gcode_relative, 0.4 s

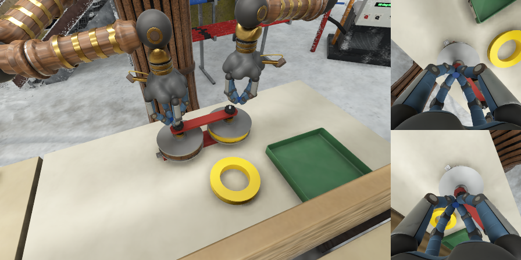R 543 -120 184, 0 0 -100, -15 99 0, 14, tips 0 -17 179, 17 0 179, 0 16 179, -16 0 179. L 539 138 185, 0 0 -100, 98 19 0, 14, tips 0 17 179, 17 0 179, 0 -17 178, -16 0 179. Base. Camera 1024 -192 627, -66 21 -73, 36 93 -6

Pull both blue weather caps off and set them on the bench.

T1 G91 G1 X49.1 Y-71.5 Z1.9 A0.0 B0.0 C-23.3 S0.0
T1 M100 (thumb) 0.0 -1.6 0.5
T1 M100 (index) 2.7 0.7 1.5
T1 M100 (middle) 0.3 3.1 1.2
T1 M100 (ring) -3.5 -0.7 2.4
T2 G91 G1 X23.5 Y107.1 Z3.3 A-0.2 B-0.1 C-3.4 S0.2
T2 M100 (thumb) 0.0 2.5 0.7
T2 M100 (index) 3.3 -0.8 1.3
T2 M100 (middle) 0.2 -4.1 2.1
T2 M100 (ring) -3.4 0.0 1.4
